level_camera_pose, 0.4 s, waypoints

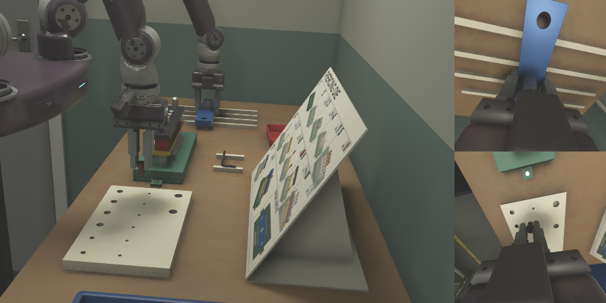R -148 386 923, 0 100 0, 100 0 -7, 16. L -39 456 1515, -1 100 0, -100 -1 6, 48. Base. Camera 482, 2 36 93, 100 -5 0
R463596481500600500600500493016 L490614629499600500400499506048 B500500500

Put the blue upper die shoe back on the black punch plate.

R463596481500600500600500493000 L490598628499600500400499506038
